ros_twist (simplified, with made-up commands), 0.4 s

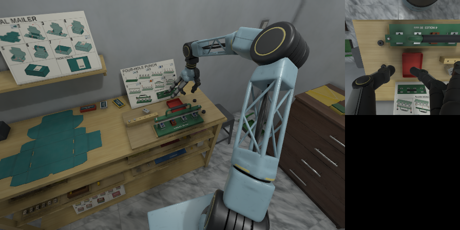R 799 -133 1011, 1 0 -100, -10 100 0, 38, tips 0 -32 176, 30 125 157, 0 30 178, -30 124 157. Camera 19 182 1636, 68 -18 -71, -25 -97 0

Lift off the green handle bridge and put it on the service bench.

twist: {linear: {x: -0.087, y: 0.087, z: 0.025}, angular: {x: 0.01, y: 0.02, z: -1.27}}
gripper: {position: 0.038}
thumb: {thumb_x: 0.000, thumb_y: 0.000, thumb_z: 0.000}
index: {index_x: 0.000, index_y: 0.000, index_z: 0.000}
middle: {middle_x: 0.000, middle_y: 0.000, middle_z: 0.000}
ring: {ring_x: 0.000, ring_y: 0.000, ring_z: 0.000}
